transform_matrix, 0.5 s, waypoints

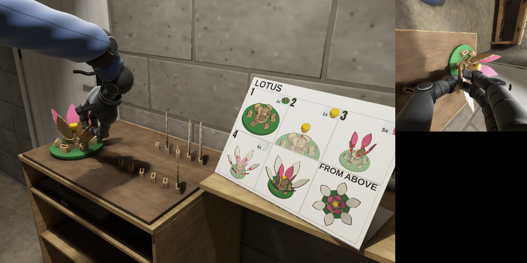R 191 -899 144, 63 36 -69, 59 35 72, 0, tips 0 -11 176, 15 9 178, -15 8 178. Base. Camera -790 -1012 511, 90 -21 -38, -22 -98 1
matrix: -0.502 0.595 0.628 0.191 0.865 0.349 0.361 -0.899 -0.004 0.724 -0.690 0.144; gripper: 0.000; thumb: 0.000 -0.011 0.176; index: 0.015 0.009 0.178; middle: -0.015 0.008 0.178
base: 0.000 0.000 0.000

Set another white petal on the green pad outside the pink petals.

matrix: -0.502 0.596 0.627 0.197 0.865 0.351 0.360 -0.895 -0.006 0.723 -0.691 0.135; thumb: 0.000 0.013 0.163; index: 0.015 -0.010 0.168; middle: -0.015 -0.012 0.168
